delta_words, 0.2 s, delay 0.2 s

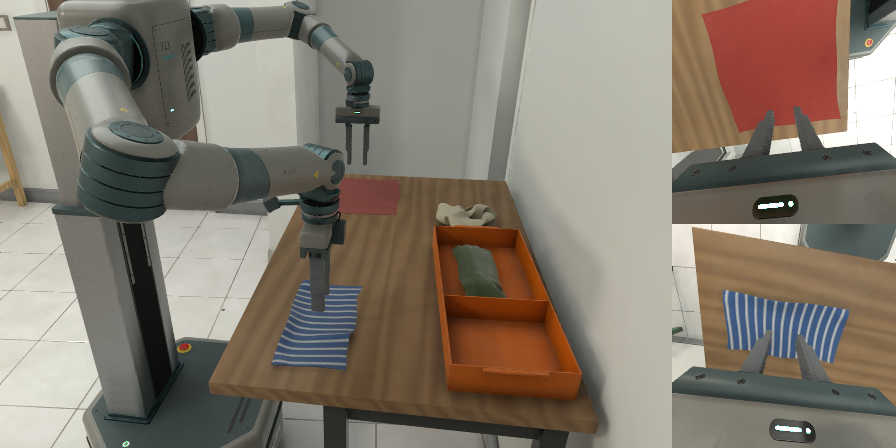R -33 563 816, -1 100 0, 14 0 99, 44. L 61 543 1512, -1 100 -5, -99 0 14, 36. Base. Camera 625, 0 45 89, 100 1 0

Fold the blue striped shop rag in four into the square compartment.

R right 1 down 36 away 1 ccw 1 tipright 1 L right 0 B500500500
